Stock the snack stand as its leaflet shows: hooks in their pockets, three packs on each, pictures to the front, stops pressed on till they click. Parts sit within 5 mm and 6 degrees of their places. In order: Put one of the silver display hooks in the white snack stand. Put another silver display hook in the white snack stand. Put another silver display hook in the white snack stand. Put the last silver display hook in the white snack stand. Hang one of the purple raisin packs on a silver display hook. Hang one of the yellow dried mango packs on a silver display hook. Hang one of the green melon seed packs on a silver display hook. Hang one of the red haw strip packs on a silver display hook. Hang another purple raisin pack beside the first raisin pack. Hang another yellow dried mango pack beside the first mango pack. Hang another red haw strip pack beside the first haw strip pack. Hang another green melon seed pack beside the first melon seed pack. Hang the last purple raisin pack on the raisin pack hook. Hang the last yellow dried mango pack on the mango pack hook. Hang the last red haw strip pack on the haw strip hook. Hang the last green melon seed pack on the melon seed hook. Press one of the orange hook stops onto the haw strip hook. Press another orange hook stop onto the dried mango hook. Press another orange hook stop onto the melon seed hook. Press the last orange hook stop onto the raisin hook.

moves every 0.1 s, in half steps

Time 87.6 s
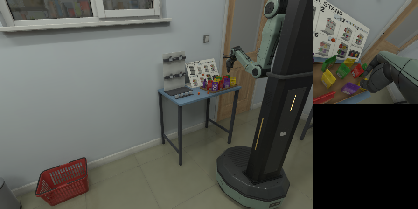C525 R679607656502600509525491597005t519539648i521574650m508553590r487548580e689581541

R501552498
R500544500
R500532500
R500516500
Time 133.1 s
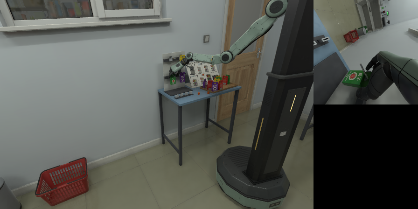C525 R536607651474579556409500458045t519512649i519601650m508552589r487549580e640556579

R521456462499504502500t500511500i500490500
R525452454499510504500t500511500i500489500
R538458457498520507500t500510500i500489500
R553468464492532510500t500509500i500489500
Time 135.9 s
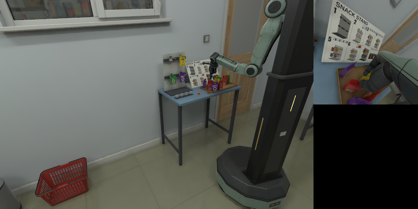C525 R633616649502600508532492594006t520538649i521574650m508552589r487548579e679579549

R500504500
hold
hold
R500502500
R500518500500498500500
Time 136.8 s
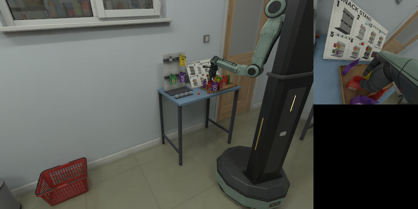C525 R633624649501600508531492595006t520538649i521574650m508552589r487548579e681580547

hold
R500500500
hold
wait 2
R500502500500500498500t500504500i501496500
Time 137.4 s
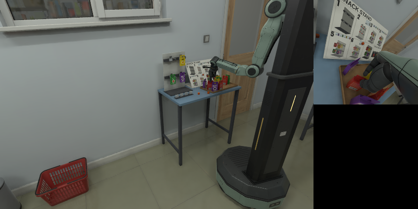C525 R633624649501600508531492595006t520538649i521574650m508552589r487548579e681580547

Rt500505500i501495500
R500502500t500505500i501494500
Rt500505500i501495500
Rt499505500i500495500
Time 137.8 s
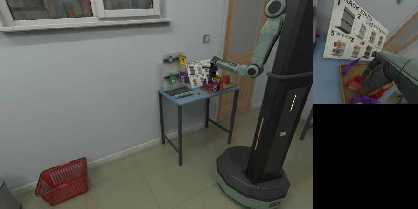C525 R633625649502600508531492595000t520545649i522567651m508552589r487548579e680580547

Rt499505500i500494500
Rt500505500
Rt501503499i501496499
Rt501507497i501493497m500500497r500500497
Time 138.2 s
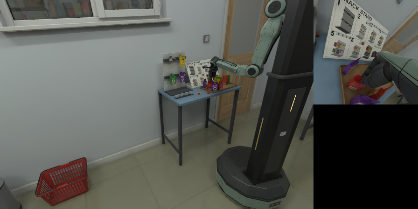C525 R633625649502600508531492595000t519547649i522565651m508552589r487548579e680580547

Rt501507497i501492497m500500496r500500496
R500496500t501509497i502491497
R500476500m500500496r500500497
R498454499500498500500m500500496r500500497
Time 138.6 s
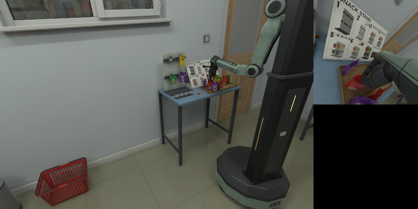C525 R633621649502600508530491595000t520548648i523564651m508552584r487548575e680580547

R483438496500486500500m500500496r500500497
R465432491500470500500m500500496r500501497
R447446479500454500500m500500496r500501497
R433470466500440500500
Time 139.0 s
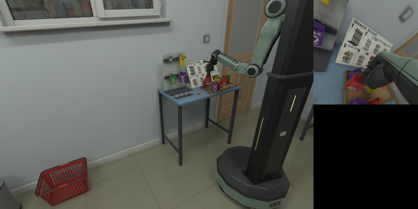C525 R624609645500600509503491600000t520548648i523564651m508552579r487549571e680580547

R429486456500434500500m500501497r500501497
R429492450498434500500
R429496448498434500500
R428498446498434500500m500501499r500501498
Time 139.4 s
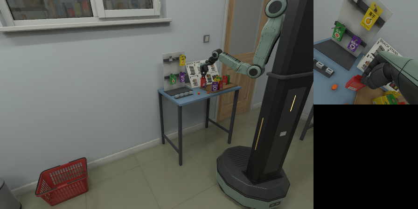C525 R608607634497600507454492588000t520548648i523564651m508553577r487550569e682580545

R428498446499434502500
R430498446499434502500
R432498445498434500500
R430498446496434501500
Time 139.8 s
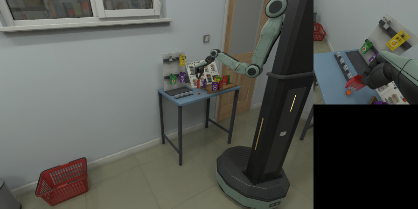C525 R592606622495600505417493555000t520548648i523564651m508554576r487551567e679580547

R430500444497434503500
R432500445497434503500
R434504445496434501500
R437508448499436502500
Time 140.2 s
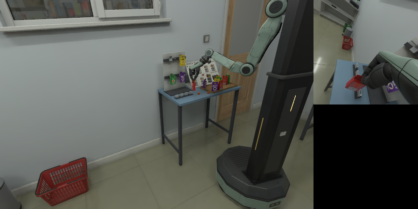C525 R577607609493600501401493508000t520548648i523564651m508554576r487551567e672577553

R444518452499442502500
R452532459496450501500
R471550475496468501500
R487560489499486502500
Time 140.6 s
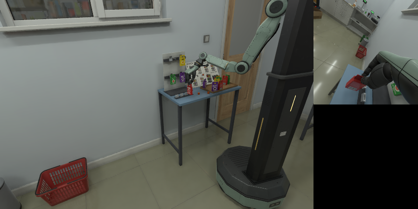C525 R568615602493600498403492477000t520548648i523564651m508554576r487551567e664575559

R497558497
R501548498
R502534500
R500524500
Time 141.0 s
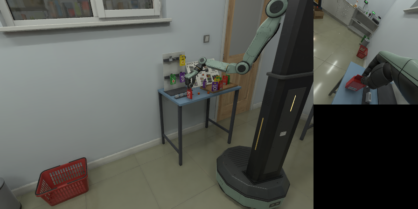C525 R568625602492600497403492476000t520548648i523564651m508554576r487551567e665575558

R500514500
Rt502508498i500491497r500501500
hold
hold
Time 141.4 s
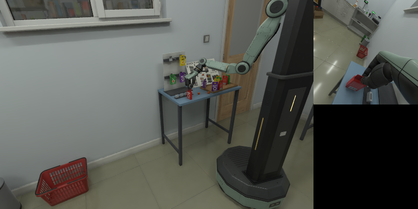C525 R568626602492600497403491476000t520548649i522564651m508554576r487552567e665575558

Rt502506498i501494498
R500498500t500502499i500498499
R500496500t500499500i500501500
R500494500
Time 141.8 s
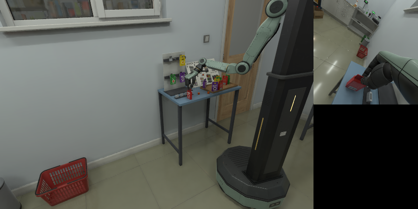C525 R568625602492600497403492476000t519547649i522565651m508554576r487552567e665575558

R500486500t500499500i500501500
R500474500t500499500
R500464500501504498500t500497500i499503500
R498460500505512495500t500494500i499507500m500499503r500498504
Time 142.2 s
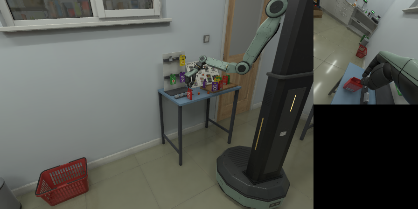C525 R568619602493600499403493479000t519544649i522567651m508554576r487552567e665575558

R495468497510524489500t500491500i499510500m500498505r500498506
R493480496515536486500t500489500i498511500m500499509r500499506
R491492496521544484500t500488500i498512500m500501506r500499507
R491502496523548484500t500488500i498511500m500500504r500499506
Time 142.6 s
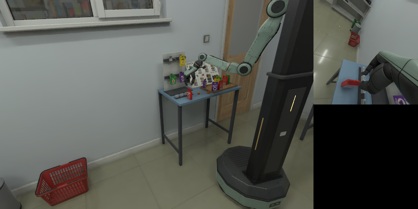C525 R567616602505599511400505507016t519532649i520580650m508553585r487550575e665576553

R491508496525550483500t500488500i499511500m500500503r500498505
R491512498525550483500t500488500i499511500m500500503r500499503
R491514498525552483500t500488500i500512500
R493516498527552483500t500489500i500511500m500500502
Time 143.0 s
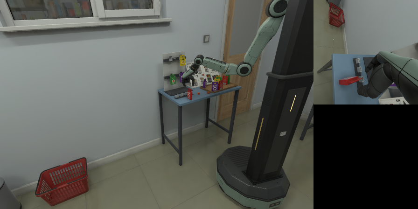C525 R566618602525594523413512547037t519518649i519594651m508553588r487548579e660575548

R493516496527552483500t500493500
R495516495527550485500m500499502
R497514497525546485500
R499512496524542488500
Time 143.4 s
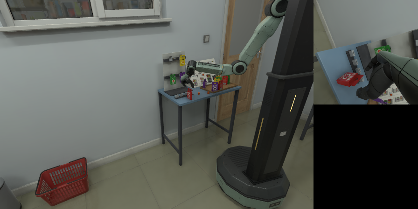C525 R566621601544586527438508578044t519512649i519599651m508552590r487548579e648571545

R500508498520536491500
R500508498516530492500
R501506498513522493500
R501504498509516494500
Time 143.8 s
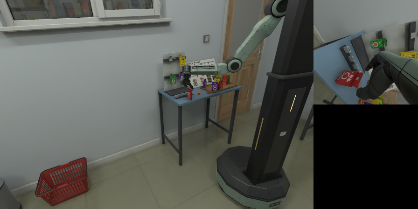C525 R567622601555580526456501590044t519512649i519599651m508552590r487548579e637565545

R501502498505508497500
R500500500502502500500
hold
hold
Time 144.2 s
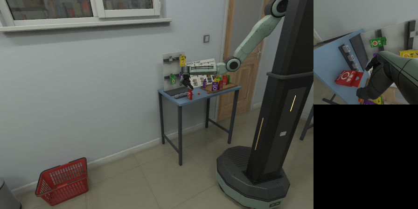C525 R567622601556579526458500591044t519512649i519599651m508552590r487548579e635564545

hold
R502516500500504500500
R504532499500508500500
R504538499
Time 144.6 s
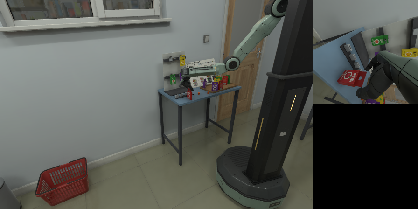C525 R568627601557579524461500592044t519512649i519599651m508552590r487548579e633563545

R502536500500502500500
R502530500
R500524500
R500514500
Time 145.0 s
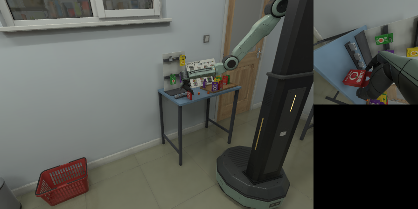C525 R568633601557578524462500592044t519512649i519599651m508552590r487548579e631561546

hold
hold
Rt500503500
R500502500499502502500t500506500i500497500
hold
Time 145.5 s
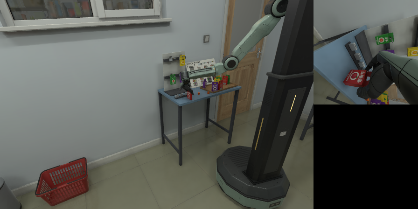C525 R568634601557579523463500593040t519516649i519598651m508552590r487548579e631561546

R500500500500500500500t500505500
Rt500504500i500496500
Rt500504500i500495500
Rt500504500i500495500
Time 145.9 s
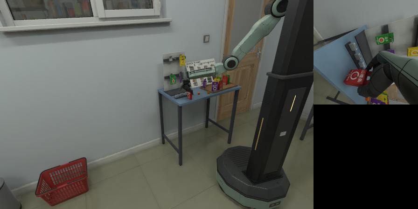C525 R568634601557579523462500593035t519519649i519594651m508552590r487548579e631561546

Rt500500499i500498499
Rt501504499i501495499m500500498r500500499
Rt501509499i501491499m500499496r500500496
R500496500t501511499i501490499
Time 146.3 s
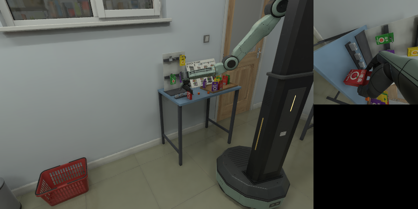C525 R568634601557579523462500593033t520520649i520593650m508552587r487548577e631561546

R500480500t500511499i501490499m500500496r500500496
R500458500t500511499i501489499m500500496r500500497
R499436502500494500500m500500496r500500497
R495422505498484499500m500500496r500501497
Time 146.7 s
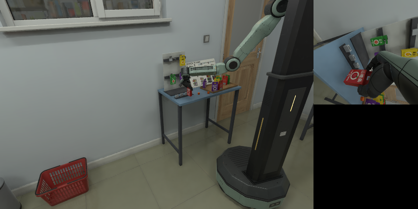C525 R567623601555579525459500591032t519521649i520592650m508552582r487548573e634563545

R488420509498470499500m500500496r500501497
R483422515498458499500
R482424519500450498500m500500497r500501497
R481426521500446500500
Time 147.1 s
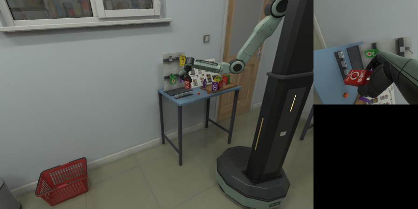C525 R563605605545580541431502572032t519521649i519592650m508552578r487550570e643569545

R481426521498442500500m500501498r500501498
R481426523498440500500r500501498
R484428525500440500500
R483430523500440500500m500502499r500501499
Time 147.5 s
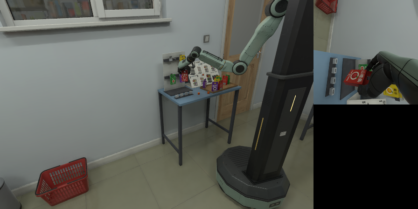C525 R558589610522580556406503533033t519521649i519592650m508553577r487551567e650572547

R483432523500440500500
R484432527500440502500
R483434529499442502500
R483438531499444502500
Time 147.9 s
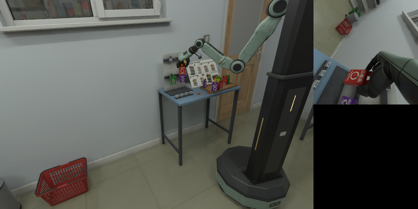C525 R552574616494580560401502488034t519521649i519592650m508554576r487551567e650571555

R482444536500450502500
R479452540500458502500
R480466544499468502500
R481480546499482502500
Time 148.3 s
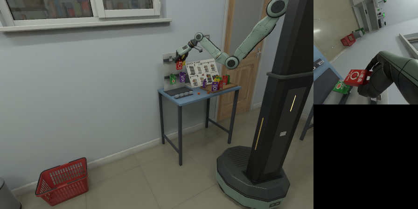C525 R547565625476579556408500460034t519521649i519592650m508554576r487551567e646565566

R482492542
R485496531500498500500
R490498519
hold
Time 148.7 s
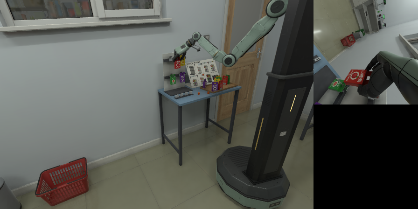C525 R544564631475579556409500458034t519521649i519592650m508554576r487551567e643561572

hold
R502500500
hold
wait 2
R495500512
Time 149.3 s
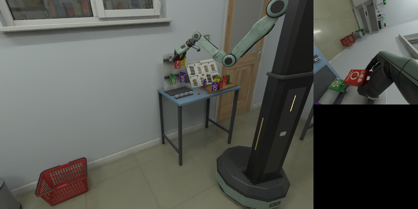C525 R544564631475579556409500458034t519521649i519592650m508554576r487551567e643561572

R488500526
R487498530498498500500
R487498530
R488500532
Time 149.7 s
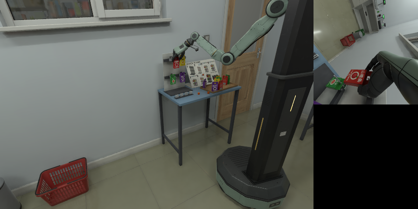C525 R542564637474580555409500458034t519521649i519592650m508554576r487551567e640558576

R486498533
R483498537
R480498544
R482500544
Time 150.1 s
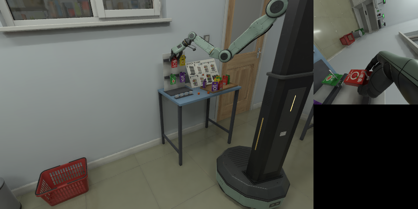C525 R538564646474580555409500458034t519521649i519592650m508554576r487551567e637553581

R483500539
R487502528
R492506517
R498506507
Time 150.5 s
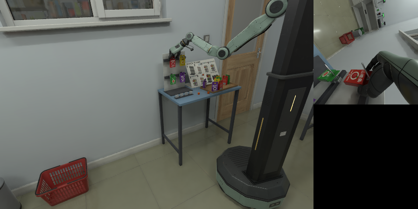C525 R535565653474580555409500458034t519521649i519592650m508554576r487551567e635548585

hold
hold
R502498500t500508499i501492499
Rt500503500i500497500
R500498500t500499500i500501500
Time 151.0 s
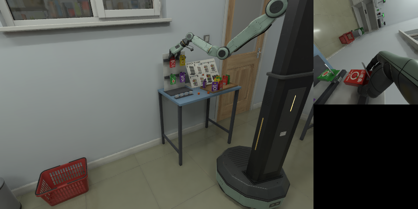C525 R535565653474579555409500458034t519520649i519593650m508554576r487551567e635548585

hold
Rt500499500i500501500
Rt500499500i500501500
Rt500497500i500503500
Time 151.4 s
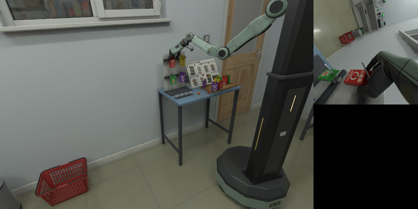C525 R535565653474580555409500458037t519518649i519595650m508554576r487551567e635548585

Rt500493500i500506500m500499504r500499504
Rt500491500i500509500m500498508r500499506
Rt500491500i500508500m500498509r500499506
Rm500499508r500499507
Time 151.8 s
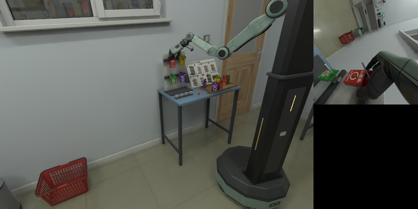C525 R535565653474579555409500458049t519510649i519603650m508552583r487550573e635548585

R501496498t500502500i500499500m500500507r500498507
R507480486i500497500
R515464471500498498500
R525466452500496498500t500499500i500501500
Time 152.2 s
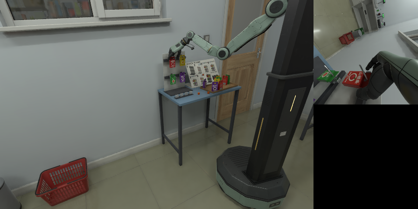C525 R536561650474580555410500457047t519511649i519602650m508552590r487548579e635549584

R534480440500492500500t501504500i501497500m500500499
R554518438500486498500t501500500i500500499m499500500
R576556449499480496500i500501500
R596570479500480498500t500505500i500496500m500500499r500500499
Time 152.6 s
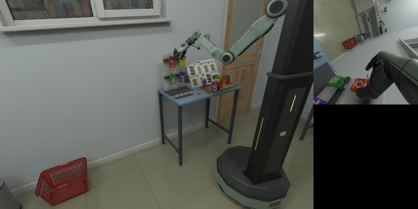C525 R548564637469580552415501448045t520512649i520602650m508552590r487548579e644559577

R608568509500480500500t499500500i500498500m501500500r500500501
R611564529498482499500
R611560539498484499500t500498500m500500501r500500501
R609556546498484499500
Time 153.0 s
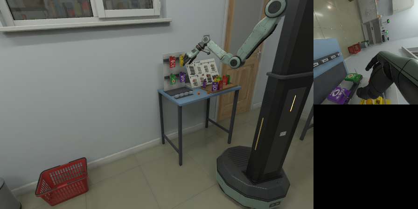C525 R572578641462579548422501437044t519513649i520599650m508552590r487548580e660568575

R610558548500484498500
R608556551500486498500
R608556551500486500500
R606556551500486500500
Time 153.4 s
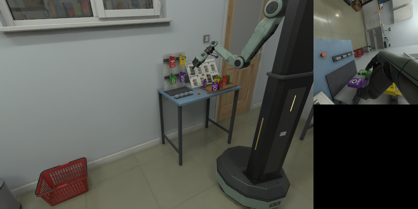C525 R595590652456579543431501428044t519513649i520600650m508552590r487548580e671569578

R604558552500488500500
R599560549500488498500
R589560541500490498500
R573560533500492500500
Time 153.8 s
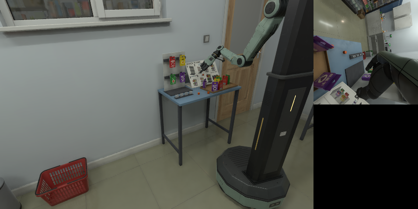C525 R617603662452579538438500422044t519513649i520600650m508552590r487548580e679568584

R554560525500494500500
R528560513
R507558504
R500546500
